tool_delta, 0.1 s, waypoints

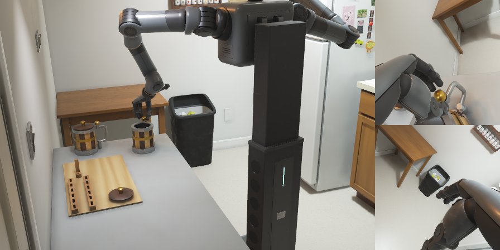R 530 260 2215, 0 100 0, -49 0 87, 96, tips 17 -13 122, 29 106 123, 6 107 125, -18 107 121. L -236 635 1883, 0 100 1, 78 0 -63, 30, tips 17 -23 123, 26 -70 125, 6 -70 124, -13 -41 64. Base. Camera 1603, -1 34 94, 100 3 0

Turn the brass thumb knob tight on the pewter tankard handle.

R499500500 L500500502500499444501t500501500i500500500m500500500r500500502 B500500500
